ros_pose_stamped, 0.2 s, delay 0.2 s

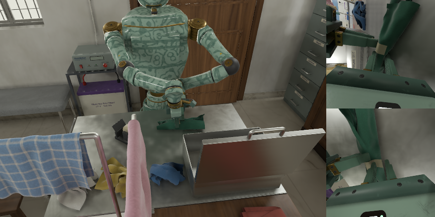R 523 93 47, -8 8 -99, 100 0 -8, 25. L 482 123 31, 88 1 -47, -47 1 -88, 25. Base. Camera 1381 25 769, -81 0 -59, 3 100 -3
right_pose: {position: {x: 0.5231, y: 0.0931, z: 0.0474}, orientation: {x: -0.707, y: -0.705, z: 0.001, w: 0.059}}
right_gripper: {position: 0.0245}
left_pose: {position: {x: 0.4816, y: 0.1231, z: 0.0312}, orientation: {x: -0.605, y: 0.607, z: -0.360, w: 0.369}}
left_gripper: {position: 0.0250}
base: {forward: 0.0000, left: 0.0000, turn_left: 0.000}

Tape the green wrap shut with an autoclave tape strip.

right_pose: {position: {x: 0.5226, y: 0.0929, z: 0.0480}, orientation: {x: -0.707, y: -0.705, z: 0.003, w: 0.062}}
left_pose: {position: {x: 0.4817, y: 0.1227, z: 0.0322}, orientation: {x: -0.604, y: 0.606, z: -0.363, w: 0.369}}
left_gripper: {position: 0.0192}
